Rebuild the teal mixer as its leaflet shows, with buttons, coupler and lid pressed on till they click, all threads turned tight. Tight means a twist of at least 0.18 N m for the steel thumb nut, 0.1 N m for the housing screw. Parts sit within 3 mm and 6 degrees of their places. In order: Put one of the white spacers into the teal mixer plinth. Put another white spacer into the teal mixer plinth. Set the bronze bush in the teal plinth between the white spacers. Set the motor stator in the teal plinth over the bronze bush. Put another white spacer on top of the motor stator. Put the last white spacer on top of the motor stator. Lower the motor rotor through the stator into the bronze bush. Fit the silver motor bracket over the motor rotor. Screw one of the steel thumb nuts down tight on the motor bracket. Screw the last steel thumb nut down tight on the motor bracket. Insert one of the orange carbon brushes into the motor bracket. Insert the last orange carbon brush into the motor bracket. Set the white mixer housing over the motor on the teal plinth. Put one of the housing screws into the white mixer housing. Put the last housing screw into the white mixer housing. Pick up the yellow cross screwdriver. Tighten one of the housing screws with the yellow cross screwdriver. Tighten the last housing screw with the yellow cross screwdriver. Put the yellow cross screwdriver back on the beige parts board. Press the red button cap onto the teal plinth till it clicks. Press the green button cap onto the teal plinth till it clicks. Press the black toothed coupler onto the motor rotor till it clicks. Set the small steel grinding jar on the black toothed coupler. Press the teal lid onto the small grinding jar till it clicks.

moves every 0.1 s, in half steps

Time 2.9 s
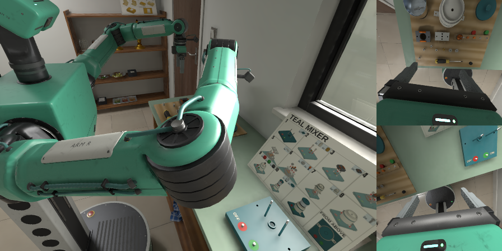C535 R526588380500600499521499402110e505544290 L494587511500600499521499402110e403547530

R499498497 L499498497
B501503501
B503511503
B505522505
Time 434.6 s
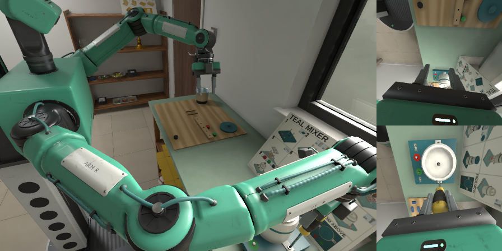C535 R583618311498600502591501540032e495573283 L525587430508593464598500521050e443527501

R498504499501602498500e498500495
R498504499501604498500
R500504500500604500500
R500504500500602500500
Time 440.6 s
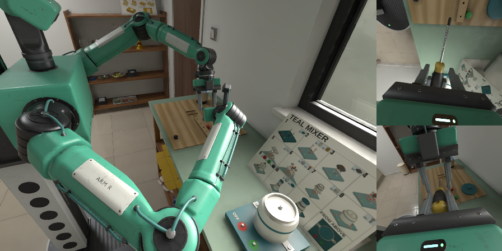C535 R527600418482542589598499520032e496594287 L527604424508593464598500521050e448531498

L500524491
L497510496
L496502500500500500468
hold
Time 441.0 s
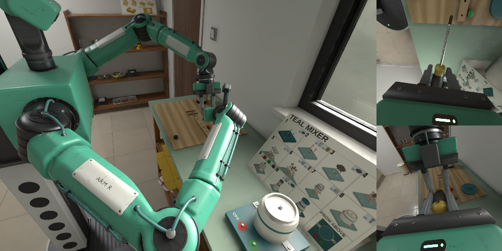C535 R527600418482542589598499520032e496594287 L527606423508593464598500521027e449533497

L497498501
hold
hold
L497498501500500500491
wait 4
R497500501
hold
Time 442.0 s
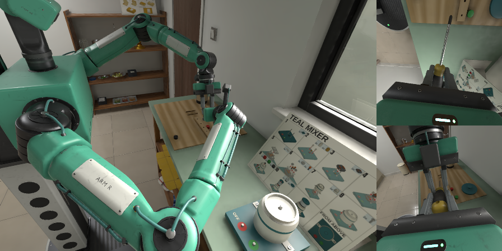C535 R527600418482542589598500520032e496594287 L527606423508593464598500521026e450533497

hold
hold
R496498503500500500522
hold
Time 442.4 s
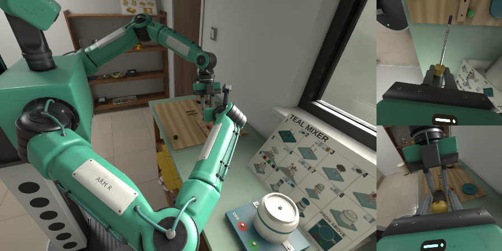C535 R527600418481542589598500521054e496594287 L527606423508593464598500521026e450533497

hold
R497498501
R500494491
R503486477
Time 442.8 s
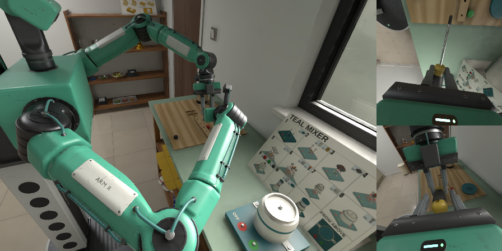C535 R527600416482542589598500520054e496594287 L527606423508593464598500521026e450533497

R505478458
R509470442
R511464432e478482464
R512462430e476480463
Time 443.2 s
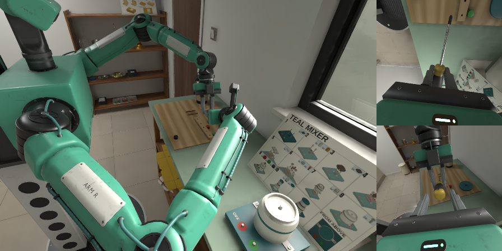C535 R530593403482542589598500520054e491591280 L527606422508593464598500521026e450533497

R511464432e478484469 L488504510500512500500
R510470440e481486475 L476514526504530500500
R507474454e485492481 L467520539506546501500
R504480469501500498500 L463522544506552501500
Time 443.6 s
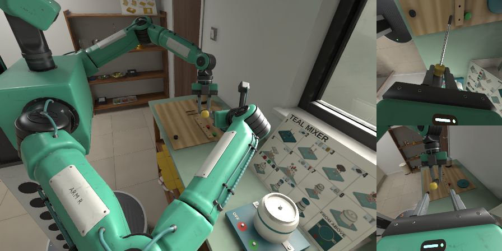C535 R533587391482542589598499520054e486588273 L522610428498594466600500495026e449536501

R512494488495508497500 L461524543507554499500
R534506508486522497500 L461524543507556499500
R549516522476534499497 L463524544507556499500e497522519
R560522528471540499500 L463526547506554496500e496516518
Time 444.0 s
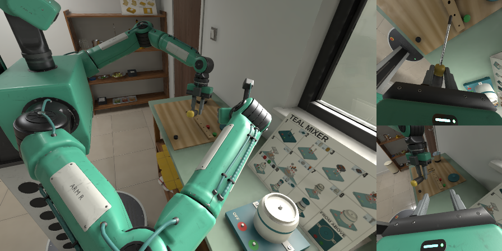C535 R542590393498553585600500502051e487585274 L514616438487596474589500455026e449542507

R562520528469544500500 L463526547506554496500e495518520
R563520527469546505500 L463524547506554496500e495518520
R561520526470546507496 L464522545506554496500e492516521
R558522522470546507500 L466524546505554494500e489512521
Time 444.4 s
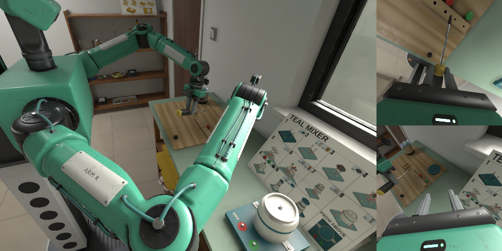C535 R556595398522572566595500468047e495579283 L507622448482597485563499422026e446544512

R556522523471546510500 L464524545505556494500
R553520524471546513500 L464524545504556496500
R553520524472546515497 L467524544503554495500
R551522523473546518500 L469524545501554494500e481512529
